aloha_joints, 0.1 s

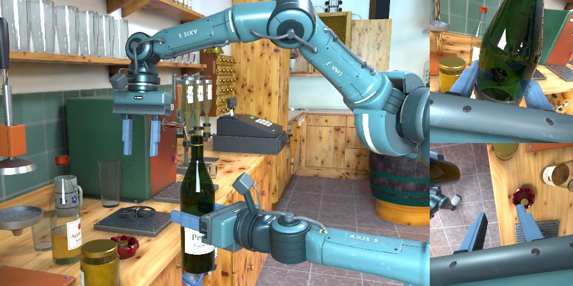R joints 129 7 125 66 46 78 -99, 500 -502 251, 11 9 -99, 68 -74 1, 46. L joints 58 -16 -77 55 -28 9 -99, 479 -348 155, 24 -97 0, -97 -24 1, 62. Torso joints 346. Camera 898 276 409, -60 -79 -16, -80 60 1
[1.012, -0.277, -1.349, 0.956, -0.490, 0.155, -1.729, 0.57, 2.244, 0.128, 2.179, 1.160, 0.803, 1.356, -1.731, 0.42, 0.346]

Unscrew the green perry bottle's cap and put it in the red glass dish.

[1.015, -0.274, -1.352, 0.962, -0.488, 0.151, -1.725, 0.48, 2.333, 0.048, 2.162, 1.264, 0.835, 1.375, -1.658, 0.42, 0.346]
